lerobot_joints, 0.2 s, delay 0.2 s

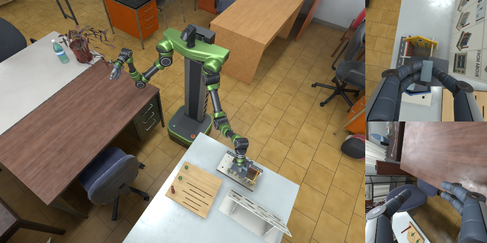R joints 52 38 139 60 -95 161, 483 -469 1158, 70 -9 -71, -69 -32 -65, 60, tips 0 -39 145, 12 38 146, -12 38 146. L joints 49 48 81 12 -88 127, 525 766 956, -9 42 -90, 100 4 -8, 14, tips 0 17 145, 12 -14 146, -12 -14 147. Torso joints 459. Base. Camera 1208 698 2386, -46 -31 -84, -54 84 -1
{"right_j1.pos": 52.4, "right_j2.pos": 38.2, "right_j3.pos": 138.7, "right_j4.pos": 60.3, "right_j5.pos": -95.4, "right_j6.pos": 160.5, "right_grip.pos": 47, "right_thumb_x.pos": 0.0, "right_thumb_y.pos": -38.9, "right_thumb_z.pos": 145.0, "right_index_x.pos": 11.5, "right_index_y.pos": 37.7, "right_index_z.pos": 146.4, "right_middle_x.pos": -11.5, "right_middle_y.pos": 37.7, "right_middle_z.pos": 146.4, "left_j1.pos": 48.8, "left_j2.pos": 48.2, "left_j3.pos": 80.6, "left_j4.pos": 11.5, "left_j5.pos": -88.0, "left_j6.pos": 127.4, "left_grip.pos": 11, "left_thumb_x.pos": 0.0, "left_thumb_y.pos": 17.5, "left_thumb_z.pos": 144.6, "left_index_x.pos": 11.5, "left_index_y.pos": -14.2, "left_index_z.pos": 145.9, "left_middle_x.pos": -11.5, "left_middle_y.pos": -13.6, "left_middle_z.pos": 147.2, "t1.pos": 459.1, "forward.pos": 0.0, "left.pos": 0.0, "turn_left.pos": 0.0}

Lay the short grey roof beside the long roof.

{"right_j1.pos": 52.3, "right_j2.pos": 38.2, "right_j3.pos": 138.6, "right_j4.pos": 60.2, "right_j5.pos": -95.4, "right_j6.pos": 160.5, "right_grip.pos": 48, "right_thumb_x.pos": 0.0, "right_thumb_y.pos": -39.2, "right_thumb_z.pos": 145.0, "right_index_x.pos": 11.5, "right_index_y.pos": 37.6, "right_index_z.pos": 146.5, "right_middle_x.pos": -11.5, "right_middle_y.pos": 37.6, "right_middle_z.pos": 146.5, "left_j1.pos": 55.5, "left_j2.pos": 52.4, "left_j3.pos": 69.7, "left_j4.pos": 16.2, "left_j5.pos": -84.3, "left_j6.pos": 120.5, "left_grip.pos": 0, "left_thumb_x.pos": 0.0, "left_thumb_y.pos": -3.5, "left_thumb_z.pos": 135.6, "left_index_x.pos": 11.5, "left_index_y.pos": 3.8, "left_index_z.pos": 137.9, "left_middle_x.pos": -11.5, "left_middle_y.pos": 5.4, "left_middle_z.pos": 138.7, "t1.pos": 459.0, "forward.pos": -0.1, "left.pos": 0.0, "turn_left.pos": 0.0}
